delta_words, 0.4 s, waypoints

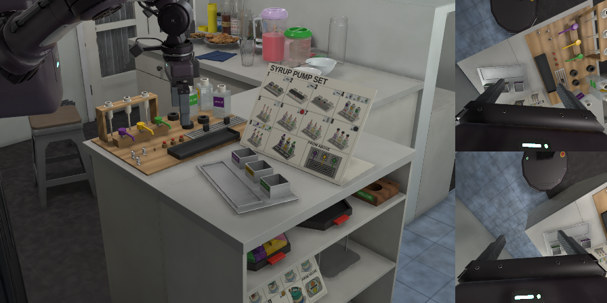R -113 434 1131, 0 100 0, -24 0 97, 110. L -146 433 1550, 0 100 0, -24 0 97, 110. Base. Camera 783, -1 43 90, 100 1 0

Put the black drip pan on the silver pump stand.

R left 3 up 1 near 1 tipaway 0 L left 2 up 1 tipaway 0 B513501478
